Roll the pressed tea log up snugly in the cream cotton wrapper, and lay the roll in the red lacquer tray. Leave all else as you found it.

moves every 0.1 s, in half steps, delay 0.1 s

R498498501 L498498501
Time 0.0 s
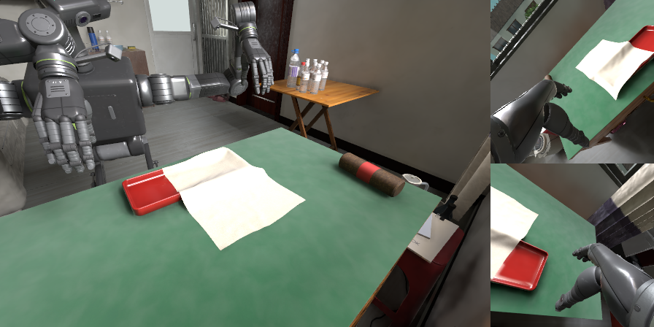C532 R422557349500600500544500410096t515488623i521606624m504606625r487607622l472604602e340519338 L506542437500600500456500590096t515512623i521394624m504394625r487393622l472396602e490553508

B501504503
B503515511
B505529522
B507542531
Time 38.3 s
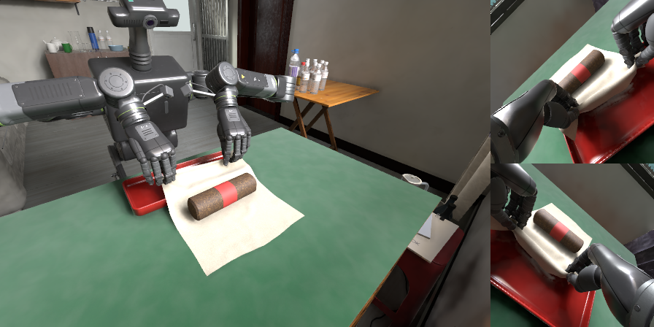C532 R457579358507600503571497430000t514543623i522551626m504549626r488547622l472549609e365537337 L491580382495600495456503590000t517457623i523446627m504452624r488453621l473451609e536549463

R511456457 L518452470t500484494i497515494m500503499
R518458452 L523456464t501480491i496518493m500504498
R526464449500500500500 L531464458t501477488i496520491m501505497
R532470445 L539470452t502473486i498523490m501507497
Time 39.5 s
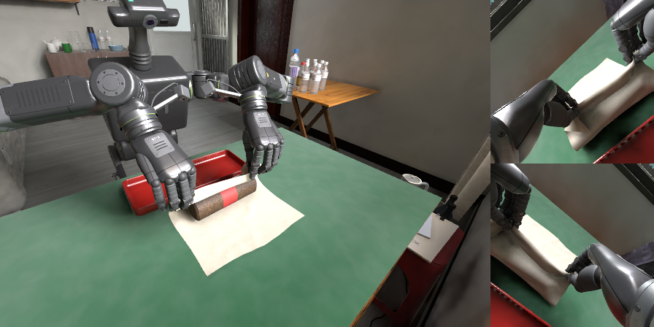C532 R474574330507600504572498430000t514543623i522551626m504549626r488547622l472549609e375538337 L509574356494600495457502590000t519456623i522444627m504459621r488453621l473451609e532548451

R504516490 L510516495
L506506500
hold
hold
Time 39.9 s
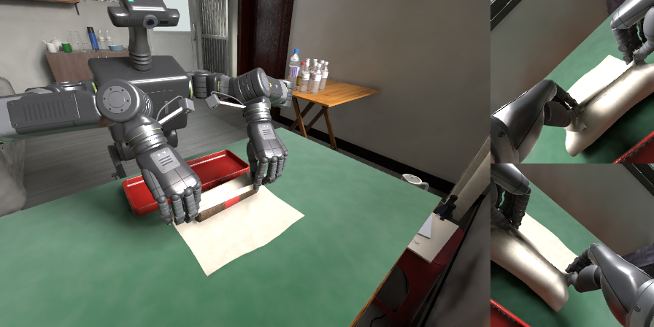C532 R476578328507600504572497430000t514543623i522551626m504550626r488547622l472549609e376541336 L510579354494600495457502590000t519456623i522444627m504459621r488453621l473451609e532550450

hold
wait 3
R498500496t506533482m501488493 L504500501t501468481
R501498493t504521490i497487494m500496496r499507501l498506501 L507498498t499480489i497518492m500494501r499493501l498494501
R503494487t502496499i499507499m500512500r499516501l498514501 L512494492t497505499i498498498m499480504r499483501l498484501
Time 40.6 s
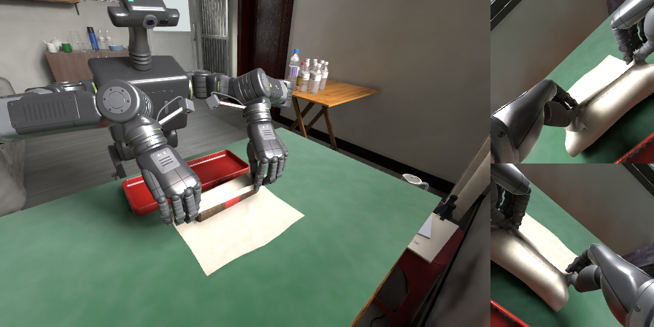C532 R476578328507600503572497430000t514543623i522551626m504550626r488547622l472549609e376541336 L511579354494600495457502590000t519456623i522444627m504459621r488453621l473451609e532551450

R503486481t502478502i500520500m500522500r499524500l500526500 L516486490t496524502i499485499m498469505r499475500l499478500
R501468477t502474502i501519500m501519500r500517500l501520499 L519470493t496528502i500482498m500473503r500480500l501479499
R503450484i500516500m501513500r501509499 L518452495m501484500r501489499
R501444493t500493500i500506499r501506499l501504499e510470506 L521442500t500507500i500494499m501495500
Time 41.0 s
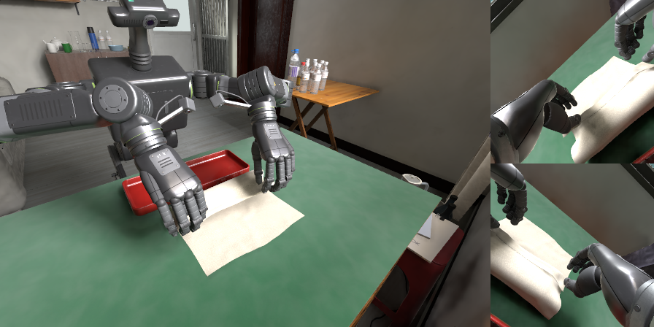C532 R477576324507600503571498430028t515526624i521568626m504569626r487569622l471573610e377540337 L514576352495600495457502590028t515474624i521431626m503430625r487429622l471429610e531549449

R501450508497502500500 L528444511498498499500i500499500e500470506
R505466537494506498500 L543456533498494496500
R510484567491508498500 L559466554498490496500
R511496587490508496500 L568478571498488496500
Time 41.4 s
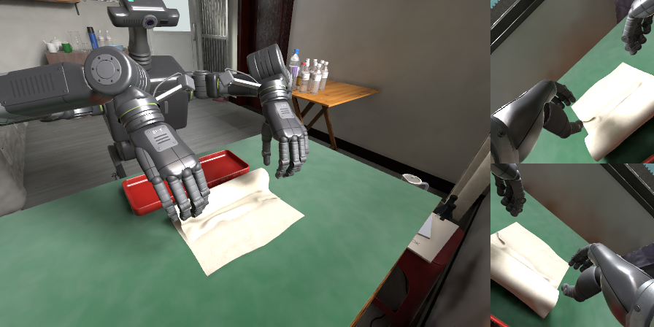C532 R478566326508600501570496429040t516519624i521574625m505575626r487575621l472577609e378534338 L520566354496600494455503589041t515481624i521425625m504425625r488425621l472423609e532544451

R512500596490508496500 L572480576500488494500
R511502597490510496500 L573484577500488494500e522498572
R511502597490510496500 L573482577500488494500
R512504596490510496500 L573482577500488494500
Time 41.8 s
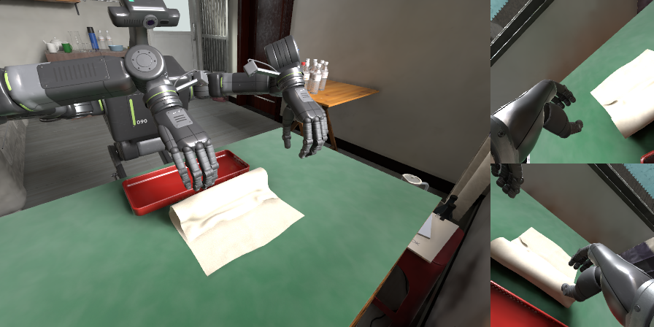C532 R480566344510599493565488425040t516519624i521574625m505575626r487575621l472577609e384530340 L535562369500600493448506585041t515481624i521425625m504425625r488425621l472423609e537544466

R510504589491508498500 L567484572500488494500
R508502570493506499500 L553488557500490494500
R505500546496504499500 L534490537500494497500
R500500524 L514494517
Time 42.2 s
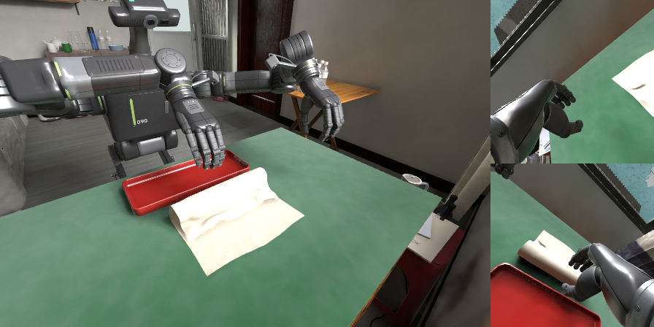C532 R482567362512598486560482422040t516519624i521574625m505575626r487575621l472577609e395526344 L549559384504600493441508580041t515481624i521425625m504425625r488425621l472423609e539544480

R498498506 L502496504501498498500
R497498500500500500500
hold
hold
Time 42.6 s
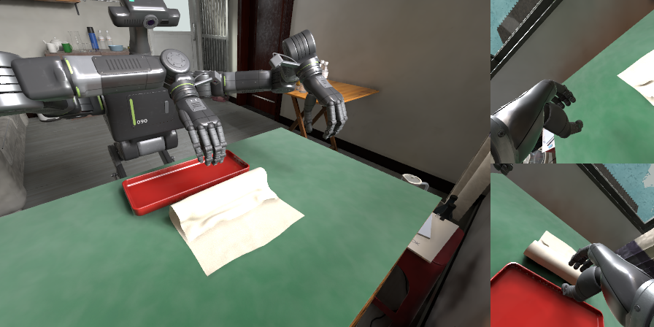C532 R483567365512598485559481422040t516519624i521574625m505575626r487575621l472577609e397525345 L551558386505600493440509579041t515481624i521425625m504425625r488425621l472423609e539544481

R497496500
hold
R496496499 L496496502
hold
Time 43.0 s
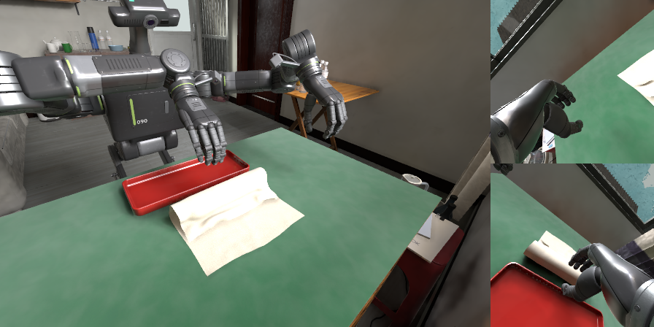C532 R483567365512598485559481422040t516519624i521574625m505575626r487575621l472577609e397525346 L551558386505600493440508579041t515481624i521425625m504425625r488425621l472423609e539544481

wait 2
Rt504502501i500504501m499501500
Rt527515499i501520500m499512502r500505501l500501500
Rt547536486i503541492m500531502r499520501l497509499
Rt546555469i505556477m500562487r497541496l493523494
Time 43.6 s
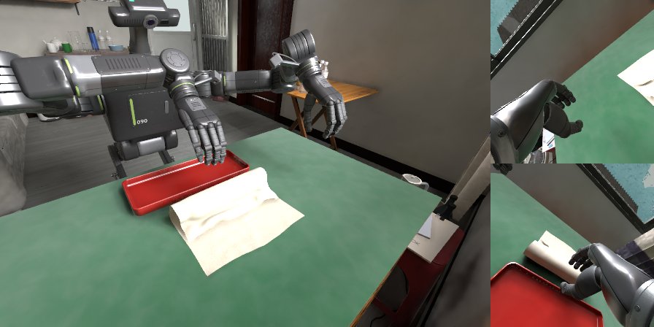C532 R483567365512598485559481422042t525523625i521582626m504578627r487576622l472577609e397525345 L551558386505600493440508579041t515481624i521425625m504425625r488425621l472423609e539544481

Rt519562457i504541477m501560477r496553484l491533486
Rt494550462i502521484m501535482r497540481l492533480
Rt485529479i501509492m500512491r498521486l496519487
Ri501506494m500507493r499510491l498508493
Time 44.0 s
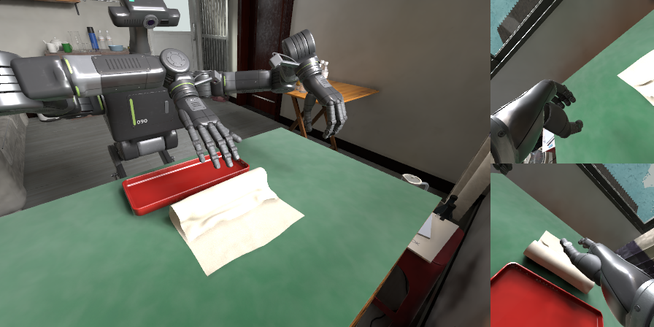C532 R483567365512598485559481422034t568592582i526637603m504646609r483633609l462612596e397525345 L551558386505600493440508579041t515481624i521425625m504425625r488425621l472423609e539544481

Rt494504499m500506494r499507492l499503496
R497506500i500502498 Lt500506500i500494500m500494500r500494500l500494500
R494522500t500500501 Lt500511500i500489500m500489500r500488500l500489500
R492544501r500501499 Lt500516500i500485500m500485500r500484500l500485498
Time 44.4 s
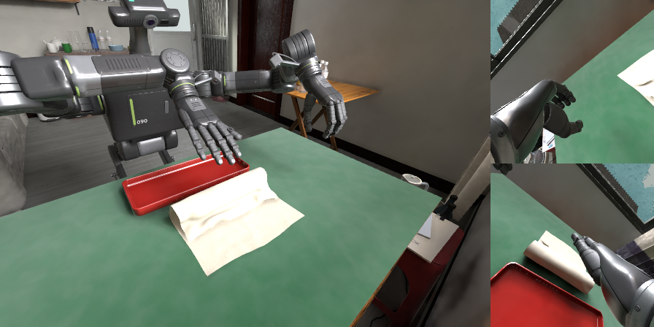C532 R483568365512598485559481422029t557604574i527643597m504653602r482644598l461620589e397525345 L551558386505600493440508579044t515482624i521424625m504424625r488424621l472421609e539544481

R489564504t501500500i500501499 Lt500517500i500483500m500483500r500483500l500486496
R489572504i500501498 Lt500517500i500486501m500483500r500486500l500487495
R490568502 Lr500491500l500492497
R492552501 Li500495500r500494500l500496498
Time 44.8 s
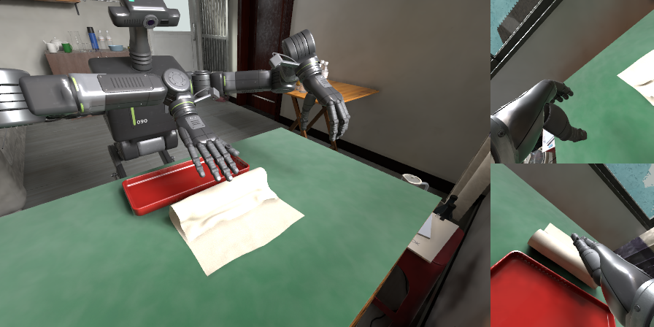C532 R481580365512598485559481422030t557603574i527644596m504653602r482645597l461620589e397531343 L551558386505600493440508579086t515504625i521402626m504403626r487403622l472402606e539544481

R494538500t498501500i500501498
R502526494i500501498
R510518485500502497500i500502497
R517516475500502497500t501500500i500502497
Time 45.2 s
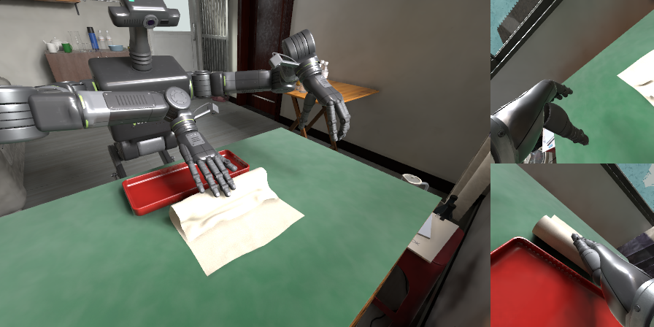C532 R481589365512598485559480422029t556604574i527643598m504653602r482645597l461620589e398536343 L551558386505600493440509579095t515508624i521399626m504397626r487397622l472400605e539544481

R522516469501500496500i500500499l499503497
R527516463501500496500t499500500i500498501l500499500
R533514457505502494500i501500499l500500499
R535518454507504492500i500500499l499501498
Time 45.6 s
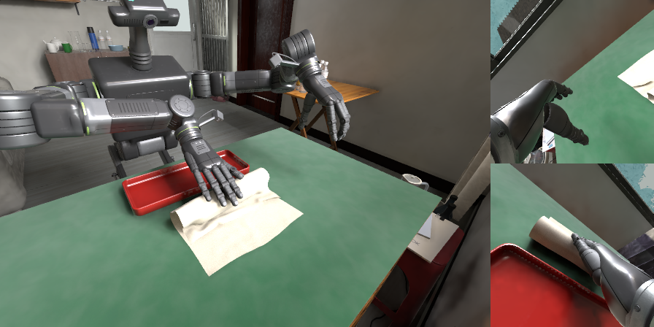C532 R486591358516597482558477422028t556604574i526641600m504653602r482645597l460624584e398539342 L551558387505600493440508579095t515508624i521399626m504397626r487397622l472400605e539544481

R538520454508504488500i501504495l500500499
R542518452508502485500l500499501
R542516449506502487500l500498502
R542512446504502490500l500498501
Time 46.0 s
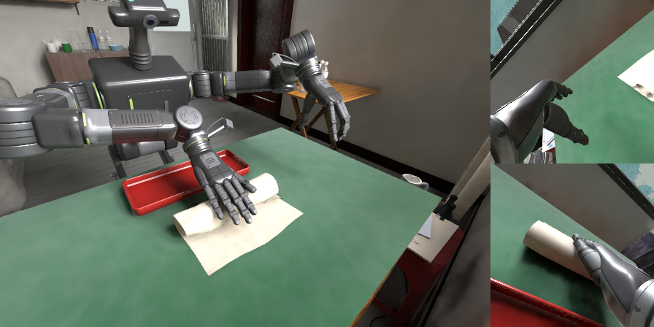C532 R495593348522596484554474420028t555604574i527641600m504653602r482645597l460625583e399543342 L551559386505600493440508579095t515508624i521399626m504397626r487397622l472400605e539545481

R542510446i499500500l500498501
R540514445501502496500l500500498
R539514444498500496500i500500499l499500497
R539514444495500496500t499500501i500500499l499501497
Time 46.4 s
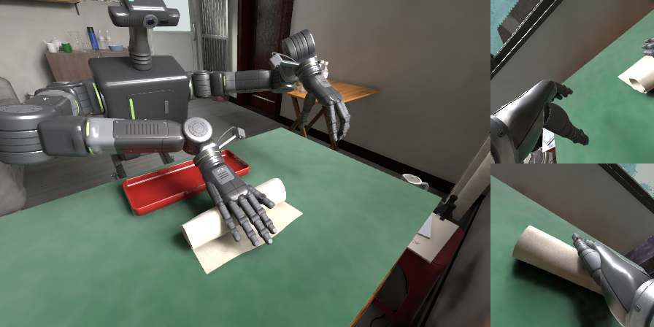C532 R504595337526595485552473419028t555604574i526640601m504653602r482645597l460621587e402546343 L551558387505600493440509579095t515508624i521399626m504397626r487397622l472400605e539544481

R537510442494500498500t500500501l500501498
R536508441493500499500t499500501i501505494l500500501
R536508438493500499500l501500501
R538512438492498501500t499500500l500500501
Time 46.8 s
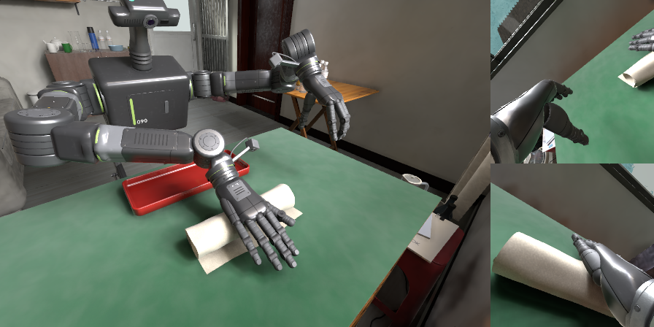C532 R512595327527595482552470420027t556604574i526638603m504653602r482645597l460623584e408548345 L551558387505600493440509579095t515508624i521399626m504397626r487397622l472400605e539544481

R537512439492498501500
R533506444490498499500
R528494453490500499500t501500500i500500499
R520476465
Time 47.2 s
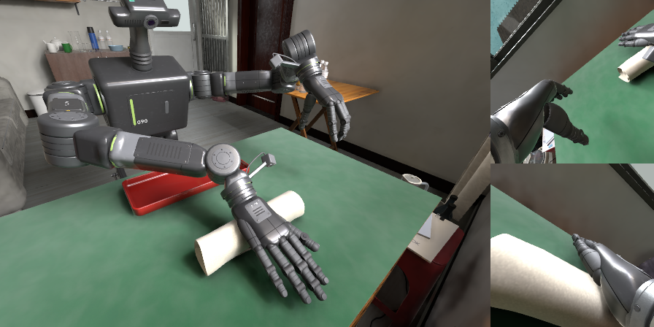C532 R520597315526594479554468422028t555604575i527641600m504653602r482645597l460623585e416551350 L551559386505600493440508579095t515508624i521399626m504397626r487397622l472400605e539544481

R509456484i500500499
R487446491497498497500i500504495
R460448491494498498500t501500500
R431452485494500498500 L496498499
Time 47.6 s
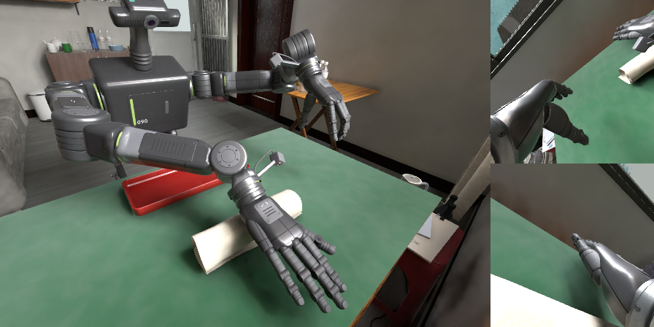C532 R524591308526593475554465424027t556604575i526639603m504653602r482645597l460623585e419549353 L551558387505600493440509579095t515508624i521399626m504397626r487397622l472400605e539544481

R410458482494500498500t499500500 L495498496
R398460480494500498500t497501500i501503496 L485500484
R394462479494500498500 L469502462498500499500
R394462479496500499500t499501500 L451504438e492490442
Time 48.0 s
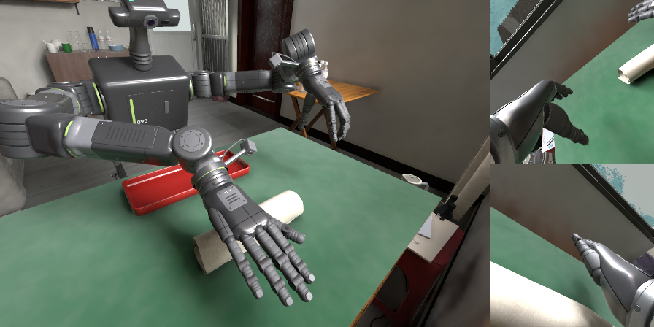C532 R507582304528591470553460426028t556604575i526640601m504653602r482645597l460623585e400542342 L550558385505600493440509579095t515508624i521399626m504397626r487397622l472400605e539544480

R392462477496500499500t501500500 L441506422498500499500
R392460477493500499500i500503496 L435504414
R394462479493500499500t501500500 L432504414498500499500
R394460479494500498500t502499500 L432504414497500497500
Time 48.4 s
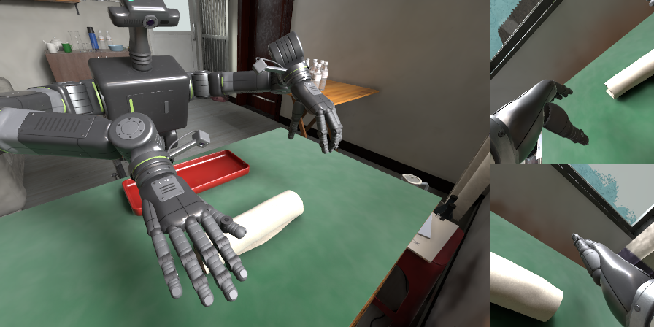C532 R485574299529589466553455428028t555604575i527640601m504653602r482645597l460623585e378539337 L540560370506600492440510579095t515508624i521399626m504397626r487397622l472400605e536542466

R394460479496500499500t499500500 L432506414e463488412
R397460479494500500500 L433506415
R398462480493500499500e408494517 L433504415496500499500
R410466482494500498500 L435506414
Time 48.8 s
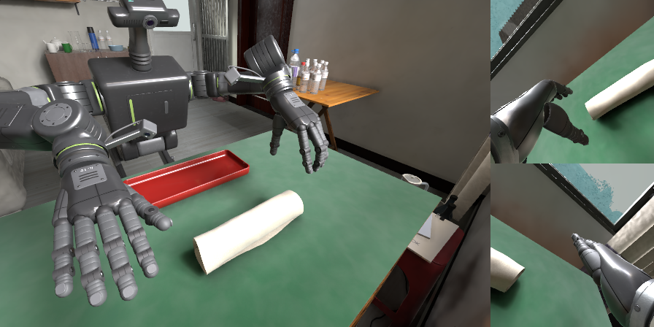C532 R464566294530587462552451430028t555604575i526640601m504653602r482645597l460623585e357538337 L526561351507599492440511579095t515508624i521399626m504397626r487397622l472400605e529540448

R428472488496500499500t501500500 L436506415
R456482493 L441512422497500497500
R481490497 L452520434
L469526454
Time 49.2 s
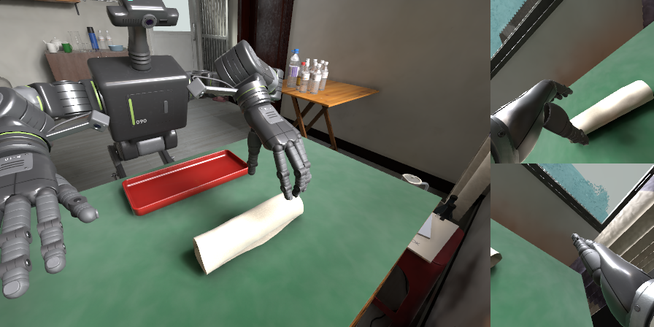C532 R448561290531586459551448432028t556604575i526640601m504653602r482645597l460623585e342538341 L513563333508599490440513579095t515508624i521399626m504397626r487397622l472400605e517540431

L487530475
L498524493
hold
hold
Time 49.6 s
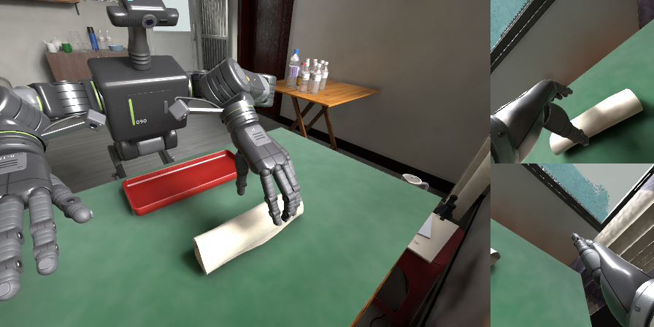C532 R448560290531586459552449431028t556604575i526640601m504653602r482645597l460623585e342537341 L509569325508599490440513579095t515508624i521399626m504397626r487397622l472400605e512542425

hold
L500498503
L502498504
R503500503 L503500505
hold
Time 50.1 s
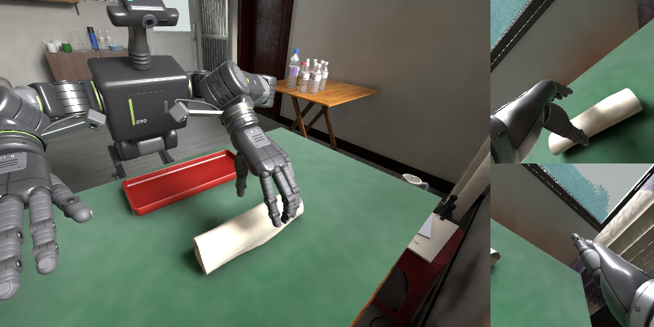C532 R448560290531586459552449431028t556604575i526640601m504653602r482645597l460623585e342537341 L509569325509599489440514579095t515508624i521399626m504397626r487397622l472400605e513543425

R502498504
hold
hold
hold
L495502509e505498504
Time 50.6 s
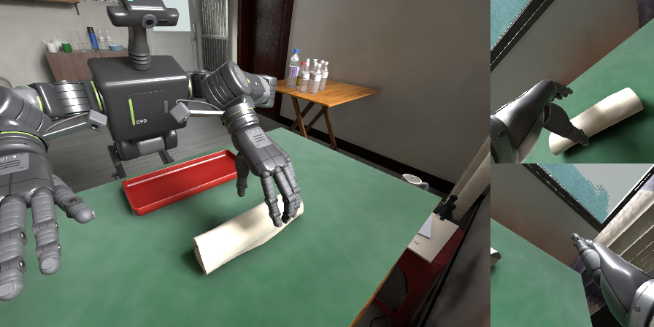C532 R448561290531586459552449431028t556604575i526640601m504653602r482645597l460623585e342538341 L509570326509599489440514579095t515508624i521399626m504397626r487397622l472400605e513543425

L491508516
L491516516
L494524510500502500500
L497540503
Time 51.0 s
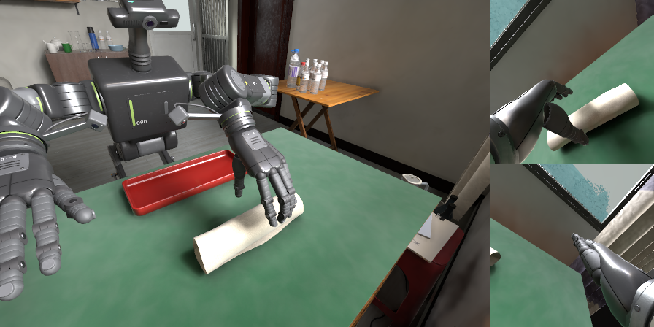C532 R448561290531586459552449431028t556604575i526640601m504653602r482645597l460623585e342538341 L508572328509599489440514579095t515508624i521399626m504397626r487397622l472400605e515543427

L503550500
L504550498
L504542498
L503530500
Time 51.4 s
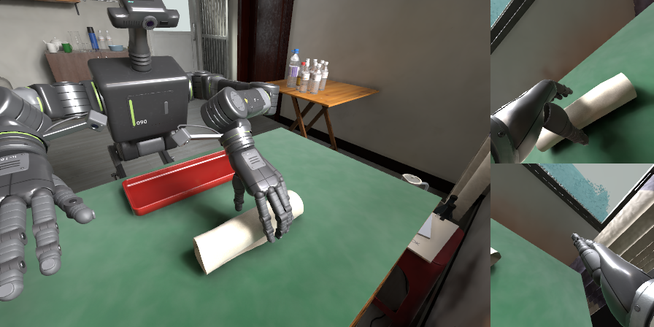C532 R448561290531586459552449431028t556604575i526640601m504653602r482645597l460623585e342538341 L508582327509599489441514579095t515508624i521399626m504397626r487397622l472400605e516549427

L503520500
hold
hold
hold
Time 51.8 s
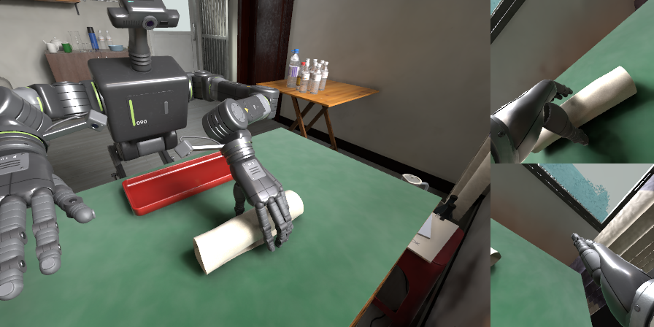C532 R448561290531586459552449431028t556604575i526640601m504653602r482645597l460623585e342538341 L508586327509599489441514579095t515508624i521399626m504397626r487397622l472400605e516552427

L500498503
L500498503
Lt500494500i500502500m500505500r500505500l500505502
L500496503t500488500i500508500m500511500r500511500l500510504
Lt500488500i500507499m500512500r500512500l500511504
Lt500489500i500505499m500512500r500512500l500511501
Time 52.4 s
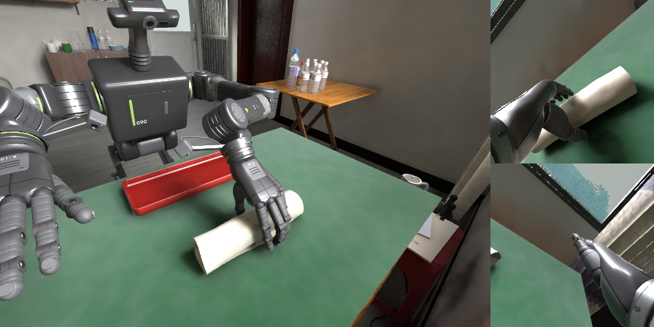C532 R448561290531586459552449431028t556604575i526640601m504653602r482645597l460623585e342538341 L508586327509599489441514579078t515499625i521406627m504406626r487405622l473410609e516552427

Lt500488500i500507499m500512500r500512500l499509500
Lt500488500i500510500m500512500r500512500
Lt500490500i500510500m500511500r500510500l499501499
Lt500497500i500511500m500505500r500505500l500502499
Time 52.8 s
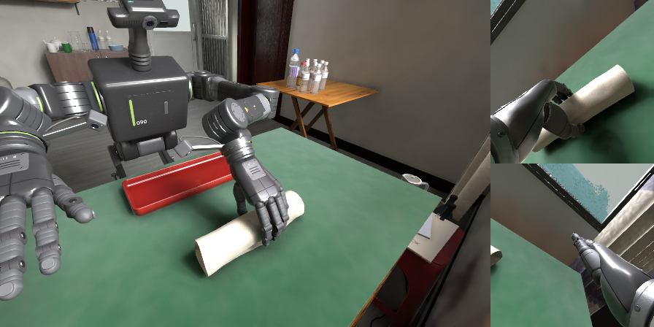C532 R448561290531586459552449431028t556604575i526640601m504653602r482645597l460623585e342538341 L508586327509599489441514579053t515487625i521416626m504421626r487421622l472421610e516552427

Lt500501500i501500500m500501500r500503500l500501500
Lt500484497i500506499m500506498r500504500l500502500
Lt502468492i500513497m500510497l500502500
Lt503458487i499520496m500514496r500505500l500502500
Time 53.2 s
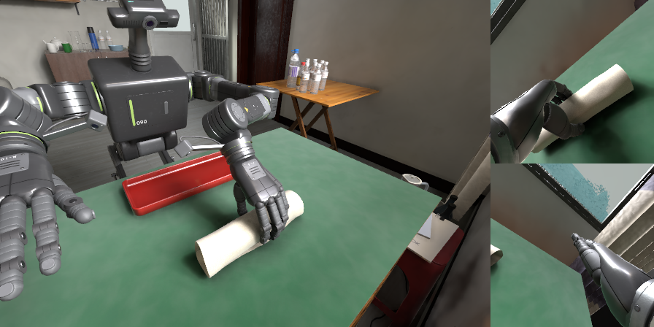C532 R448561290531586459552449431028t556604575i526640601m504653602r482645597l460623585e342538341 L508586327509599489441514580050t516487624i521421625m504422625r487423622l472423609e516552427

Lt503458487r501506499l500502500
L500498503i500520496m501515497l500502500
Lm501516497l500503500
Lt501462489i500518497m501515497l500503500
Lt500466491i500516497r500505499l500503500
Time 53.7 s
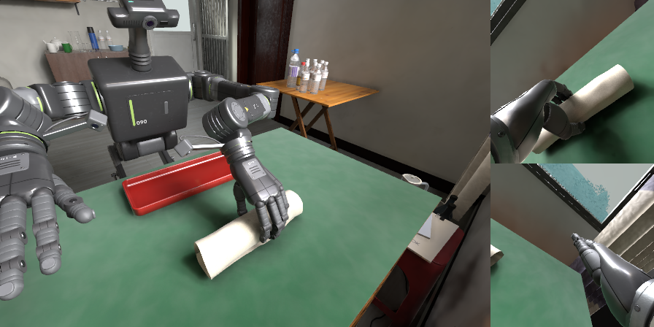C532 R448561290531586459552449431028t556604575i526640601m504653602r482645597l460623585e342538341 L508586327509599489441514579049t518486624i521422625m503422625r488423622l472425609e516551427

Lt499470493i500514498m501513498
L500492503t499473494i500512498m501512498r500504499
L500480503t499475495i500511498m501511498e496486499
L500460503t498477496i500510499r500503499l500503500e494476498
